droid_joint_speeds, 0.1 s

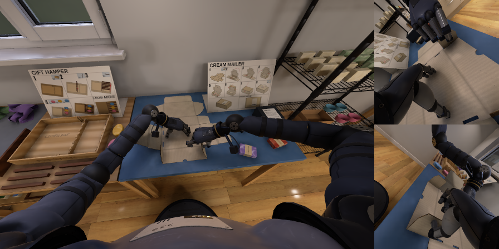R joints 63 53 -90 114 94 -35 -43, 407 -81 56, 5 17 -98, 4 98 18, 31, tips 15 15 107, 16 78 107, 6 44 75, -10 40 66, -21 39 60. L joints 36 16 -42 84 64 -76 -50, 511 13 14, 2 -3 -100, -4 100 -3, 96, tips 15 14 122, 21 -106 124, 4 -110 125, -13 -107 121, -29 -104 102. Torso joints 665. Base. Head -5 52. Camera 120 -5 610, 62 -5 -79, -9 -100 0

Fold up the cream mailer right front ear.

[-0.10, -0.25, -0.06, -0.16, -0.22, 0.11, 0.14, 0.65, 0.000, 0.000, 0.000, 0.000, 0.000, 0.000, 0.000, 0.000, 0.000, 0.000, 0.000, 0.000, 0.000, 0.000, 0.000, 0.00, -0.01, 0.00, -0.02, 0.00, 0.00, -0.01, 0.04, 0.000, 0.010, -0.011, 0.000, 0.000, 0.000, -0.002, 0.009, 0.003, 0.000, 0.000, 0.000, 0.000, 0.000, 0.000, 0.001, 0.000, 0.000, 0.00, 0.00, 0.00]
